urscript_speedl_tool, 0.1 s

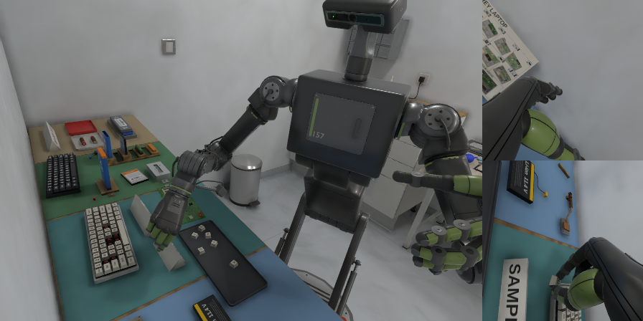R -166 561 573, -41 91 -3, 2 -2 -100, 3, tips 15 33 124, 16 58 126, 7 44 68, -10 42 60, -22 40 54. L 229 200 294, -96 17 22, 20 -14 97, 96, tips 15 12 123, 21 -106 124, 4 -106 125, -13 -107 122, -28 -104 102. Base. Camera 633, 4 46 89, 100 -8 0

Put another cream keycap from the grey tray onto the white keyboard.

speedl(in_tool([-0.193, -0.009, 0.085, 0.60, 0.01, 1.35]), a=5) # right
rq_move(255) # right
set_thumb([0.000, 0.000, 0.000]) # right
set_index([0.001, -0.006, -0.011]) # right
set_middle([0.000, -0.001, -0.010]) # right
set_ring([0.000, 0.000, 0.000]) # right
set_little([-0.001, 0.010, -0.011]) # right
speedl(in_tool([0.000, 0.000, 0.000, 0.00, 0.00, 0.00]), a=5) # left
rq_move(0) # left
set_thumb([0.000, 0.000, 0.000]) # left
set_index([0.000, 0.000, 0.000]) # left
set_middle([0.000, 0.000, 0.000]) # left
set_ring([0.000, 0.000, 0.000]) # left
set_little([0.000, 0.000, 0.000]) # left
set_base([0.000, 0.000, 0.00])
